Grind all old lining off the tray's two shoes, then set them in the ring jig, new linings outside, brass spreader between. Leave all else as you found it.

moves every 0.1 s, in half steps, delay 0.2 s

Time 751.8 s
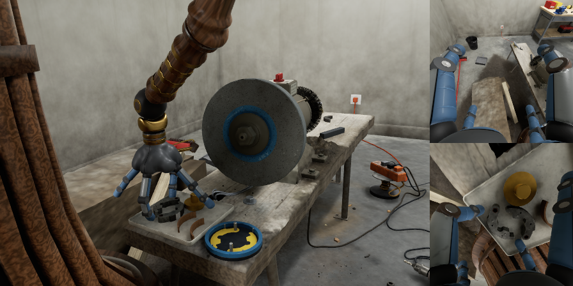C517 R461608455500600500467500406106t500437679i644500659m500563678r355500658e510469396 L367433559564550558572434477195t500610679i610500679m500390679r390500679e283465449

hold
hold
hold
hold
hold
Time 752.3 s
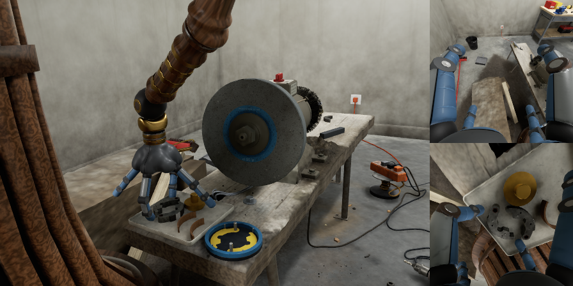C517 R461608455500600500467500406106t500437679i646500657m500563678r354500658e510469396 L367433559564550558572434477195t500610679i610500679m500390679r390500679e283465449

hold
hold
hold
hold
hold
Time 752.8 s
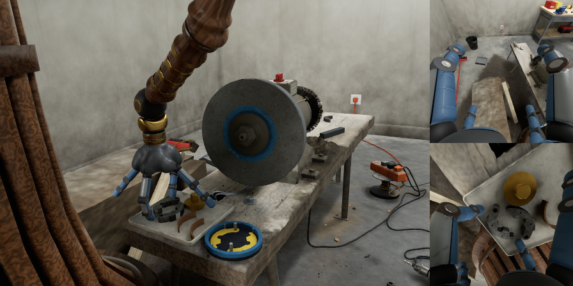C517 R461608455500600500467500406106t500437679i646500657m500563678r354500658e510469396 L367433559564550558572434477195t500610679i610500679m500390679r390500679e283465449

hold
hold
hold
hold
hold
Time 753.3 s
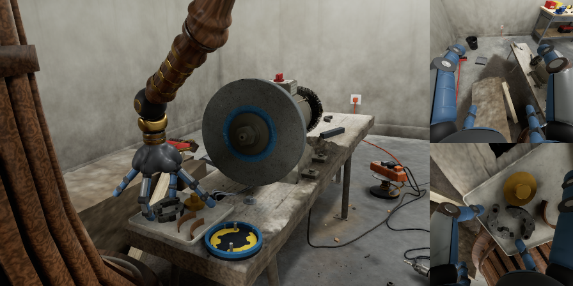C517 R461608455500600500467500406106t500437679i646500657m500563678r354500658e510469396 L367433559564550558572434477195t500610679i610500679m500390679r390500679e283465449

hold
hold
hold
hold
hold
